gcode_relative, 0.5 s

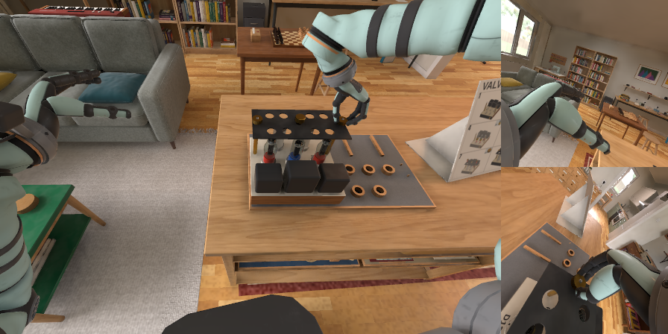R 514 -339 198, 0 0 -100, -41 -91 0, 16, tips 6 26 103, 19 54 105, 4 55 104. L 490 150 325, 59 -75 -30, -81 -53 -25, 81, tips 13 10 103, 18 -89 104, 3 -89 105. Base. Camera 157 -17 512, 61 -14 -78, -19 -98 3

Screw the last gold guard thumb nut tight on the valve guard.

T1 G91 G1 X-0.3 Y0.4 Z1.5 A0.0 B0.0 C0.3 S19.4
T1 M100 (thumb) -14.1 -19.1 5.1
T1 M100 (index) 2.3 13.0 3.7
T1 M100 (middle) 0.4 6.3 1.2
